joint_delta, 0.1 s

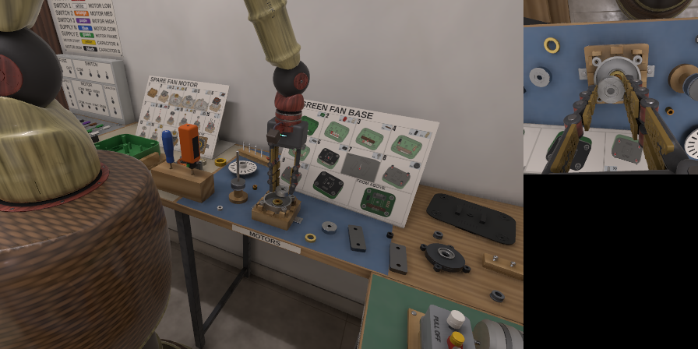R joints 44 14 42 97 0 27 -38, 385 -340 102, 0 0 -100, 11 99 0, 37. Torso joints 287. Base. Camera -242 -489 484, 83 28 -48, 33 -94 3

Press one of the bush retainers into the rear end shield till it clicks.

R494500509508505485501491 B500500500
